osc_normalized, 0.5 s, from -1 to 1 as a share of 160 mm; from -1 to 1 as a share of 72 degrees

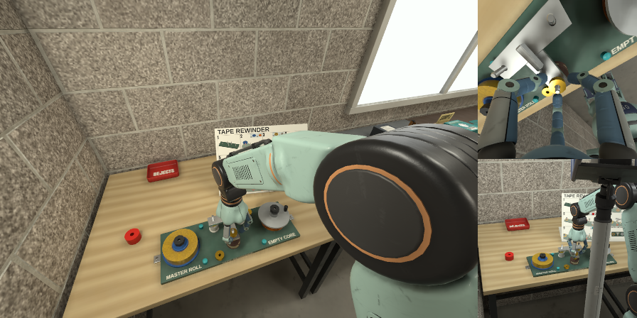R 425 201 71, 0 -1 -100, -79 -61 1, 38, tips 0 -27 146, 23 14 147, -23 14 147. Base. Camera 65 205 619, 81 -5 -58, -6 -100 0

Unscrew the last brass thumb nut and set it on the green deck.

[0.000, 0.000, 0.000, 0.000, 0.000, 0.063, 0.83, 0.000, 0.030, 0.000, -0.043, -0.021, 0.001, 0.011, -0.004, 0.001, 0.000, 0.000, 0.000]
